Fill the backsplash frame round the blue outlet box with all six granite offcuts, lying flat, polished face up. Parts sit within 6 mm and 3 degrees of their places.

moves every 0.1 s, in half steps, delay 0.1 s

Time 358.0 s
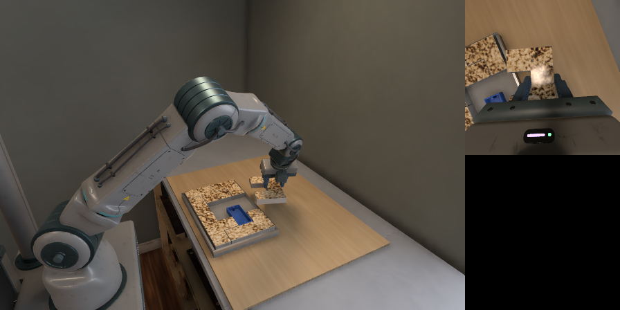C528 R534639456490590543598501522048e489545371

R449498491501436503500
R447498492502436501500
R449498491502438501500
R450498490499438502500
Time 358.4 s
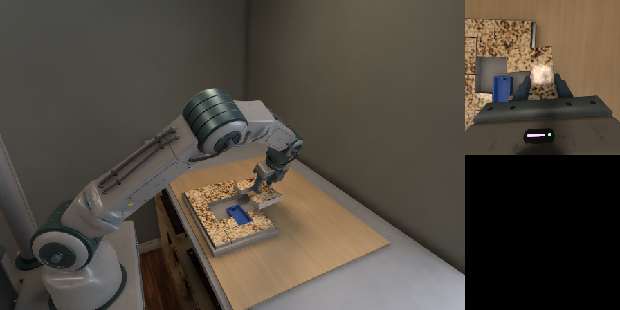C528 R523639454472590535578500562048e493549369

R450496490499436502500
R450496490499436502500
R451496488499436502500
R453496489499438502500
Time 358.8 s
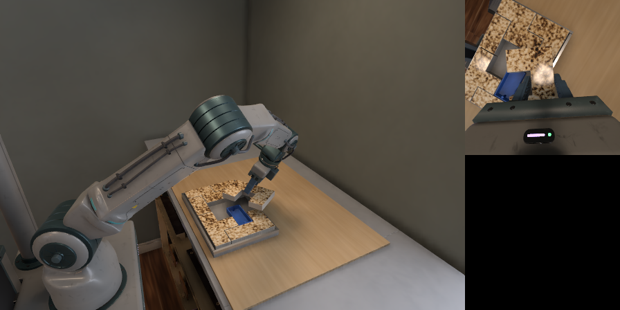C528 R513639452460590518542500591048e495553372

R456496488501438503500
R456496488501438503500
R456498488499436502500
R456502488499436502500
